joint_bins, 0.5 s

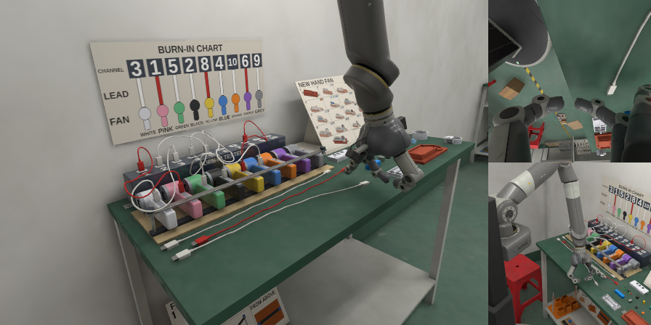R joints 12 58 -25 125 21 6 -8, 307 -302 39, -22 -26 -94, 74 -68 1, 16, tips 0 -21 158, 30 122 160, 0 19 160, -30 124 157. Torso joints 904. Base. Camera 325 423 341, 45 -83 -33, -89 -45 -7

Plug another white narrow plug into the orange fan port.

127 135 124 100 126 132 129 27 128 128 128 128 127 129 128 128 128 128 128 128 128 128 128 128
